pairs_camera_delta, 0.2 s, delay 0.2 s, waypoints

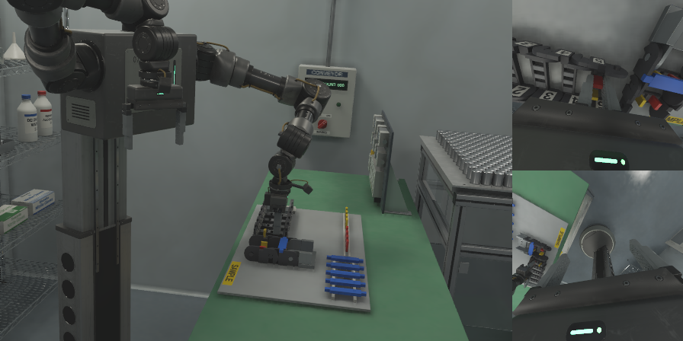R -220 -64 1268, -5 96 26, -81 11 -58, 110. L 64 180 1792, -6 96 26, -12 25 -96, 17. Base. Camera 687, 6 -96 -26

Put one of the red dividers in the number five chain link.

R: position x=+0 y=-1 z=+1 | L: position x=-1 y=+9 z=+2 grip=-17 | base forward=+0 left=+0 turn_left=+0.0
